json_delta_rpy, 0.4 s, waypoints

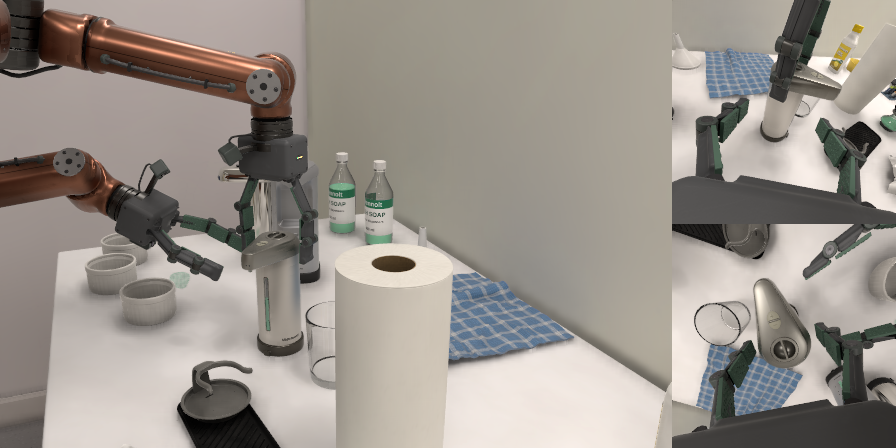R 564 -401 178, 0 0 -100, 29 96 0, 99. L 564 -317 155, 0 -91 -41, -100 0 0, 110. Camera -337 -697 531, 93 20 -32, 21 -98 -1

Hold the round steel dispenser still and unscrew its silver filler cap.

{"right": {"position": {"x": 0.3, "y": 0.1, "z": 8.6}}, "left": {"position": {"x": 0.1, "y": 0.2, "z": 0.3}, "rotation": {"roll": 0.1, "pitch": 0.0, "yaw": -0.1}}}
